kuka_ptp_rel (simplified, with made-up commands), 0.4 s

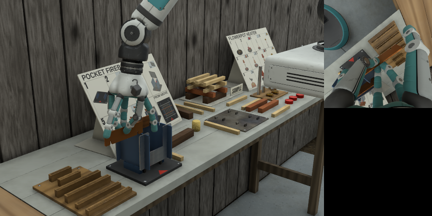R joints -47 42 100 17 31 28, 432 452 189, -1 21 -98, 100 7 0, 1, tips 0 -7 146, 90 -29 145, 6 7 147, -6 7 147, -89 -29 145. Torso joints 867. Base. Camera -364 1114 596, 67 -67 -32, -71 -70 -1

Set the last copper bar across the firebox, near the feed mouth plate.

PTP_REL {A1 8.76, A2 -5.86, A3 6.91, A4 0.59, A5 0.96, A6 -9.23}
GRIP(0.0)
